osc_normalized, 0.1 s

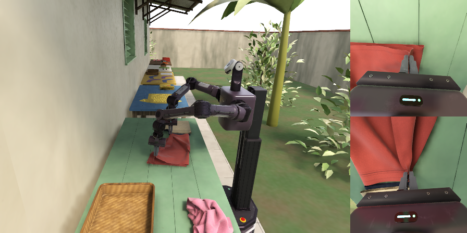R 498 -206 849, 0 0 -100, 100 -10 0, 4. L 615 187 868, 10 0 -99, 98 -17 10, 2. Base. Camera 591 1486 1625, -7 -93 -35, -100 6 3

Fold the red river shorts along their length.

[0.000, 0.001, 0.020, 0.000, -0.001, -0.012, 1.00, 0.026, -0.004, 0.023, 0.003, -0.030, -0.021, 1.00, 0.000, 0.000, 0.000]
